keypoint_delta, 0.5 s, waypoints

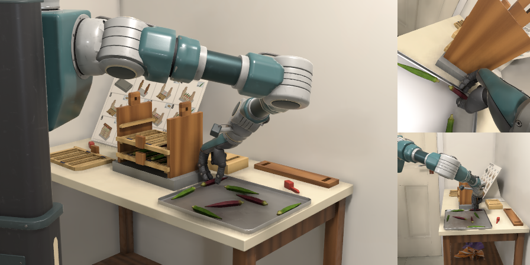R 40 538 1591, -2 100 3, -71 -3 71, 21, tips 15 29 125, 24 66 125, 6 63 125, -10 41 65, -21 39 60. Base. Camera 1342, 0 25 97, 100 0 0

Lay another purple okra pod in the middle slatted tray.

R501509498490498510519501480t500510500i499501500m500491500r500500500l500500500 B500500500
